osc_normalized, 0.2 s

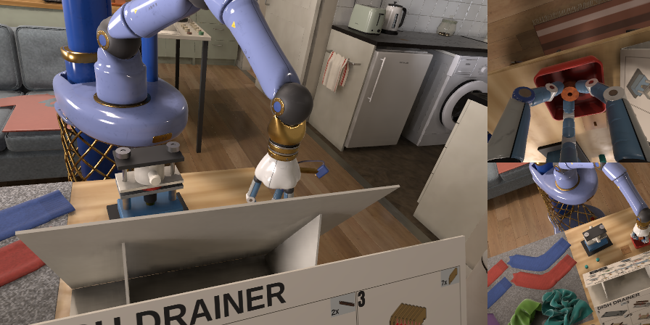R 633 70 828, 1 0 -100, 40 -92 0, 20, tips 0 -17 146, 17 10 146, -15 9 147. Base. Camera 980 -381 1285, -61 61 -52, 65 75 12

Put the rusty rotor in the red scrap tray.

[0.002, 0.001, -0.003, 0.000, 0.000, 0.000, 0.74, 0.000, -0.045, 0.014, 0.051, 0.028, 0.025, -0.049, 0.030, 0.024, 0.000, 0.000, 0.000]
